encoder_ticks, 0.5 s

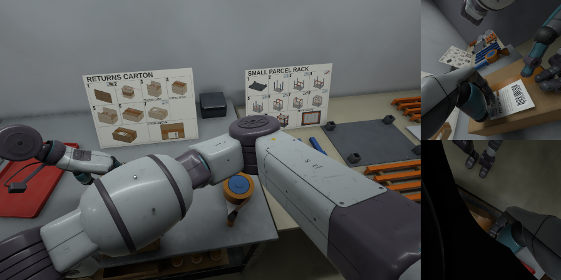R joints 83 -2 -98 120 40 -100 -58, 396 248 213, 86 8 -50, -51 18 -84, 22, tips 21 37 153, 30 79 155, 6 79 155. L joints 70 72 -70 116 100 -51 -48, 531 255 186, 0 -2 -100, -17 98 -3, 15, tips 21 -40 153, 30 -76 154, 6 -76 155. Torso joints 507. Base. Head -8 49. Camera 173 -11 755, 66 -9 -75, -13 -99 0
2996,2022,937,3414,2498,906,1389,22,21,37,153,30,79,155,6,79,155,2848,2864,1253,3372,3187,1469,1500,15,21,-40,153,30,-76,154,6,-76,155,507,0,0,2048,1962,2600

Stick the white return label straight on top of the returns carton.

3047,2150,924,3547,2517,990,1261,22,21,37,153,30,79,155,6,79,155,2824,2902,1254,3406,3193,1494,1483,20,16,-36,154,30,-76,155,6,-75,155,507,0,0,2048,1962,2600
